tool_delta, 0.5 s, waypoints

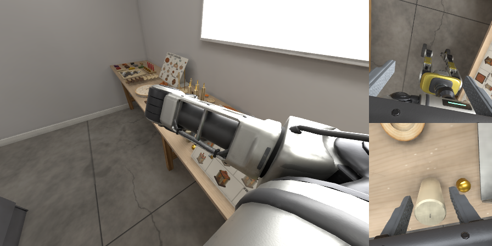R 26 492 498, 0 100 0, 56 0 -83, 60. L -277 -36 46, 0 100 0, 82 0 57, 110. Base. Head -35 40. Camera 1370, 0 64 77, 100 0 0

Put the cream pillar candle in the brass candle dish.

R500500498500500500469 L500500500 B500500500
